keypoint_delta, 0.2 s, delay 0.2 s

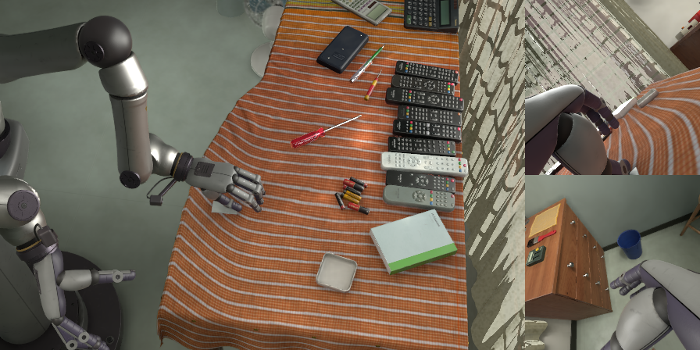R -239 1038 421, 83 56 -2, -36 50 -79, 106, tips 16 -12 136, 28 115 137, 6 116 138, -18 116 134. L -29 1272 765, 63 76 -12, -72 64 27, 46, tips 16 -20 136, 25 -83 138, 5 -83 138, -15 -83 134. Camera 1307, 0 83 55, 100 -1 0

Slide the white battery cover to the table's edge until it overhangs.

L437500513496503501503497498t500503500i500500500m500501500r500501500
